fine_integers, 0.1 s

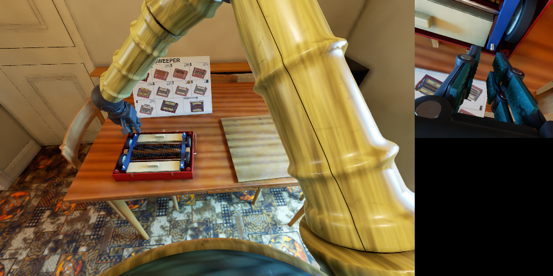R 743 217 879, 44 -3 -90, 10 100 2, 21. Base. Head -8 44. Camera 131 -11 1372, 71 -11 -70, -15 -99 0
74256,21701,87948,1352,26780,-40,2053,0,0,0,-1481,7761

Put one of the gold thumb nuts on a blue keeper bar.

74474,18258,89880,1512,27137,-17,2452,0,0,5,-1482,7761
